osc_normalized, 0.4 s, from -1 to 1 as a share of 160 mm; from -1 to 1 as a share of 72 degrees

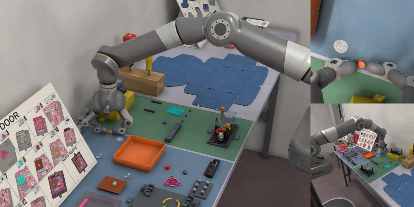R 787 100 9, 0 0 -100, 91 41 0, 15, tips 0 -21 158, 30 124 158, 0 18 160, -30 125 157. Base. Camera -36 1360 1002, 39 -77 -50, -89 -46 1

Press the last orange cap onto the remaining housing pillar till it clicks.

[0.000, 0.000, 0.000, 0.000, 0.000, 0.000, 0.92, 0.000, 0.032, -0.006, 0.000, -0.010, 0.009, 0.000, -0.032, -0.006, 0.000, 0.000, 0.000, 0.000, 0.000, 0.000]
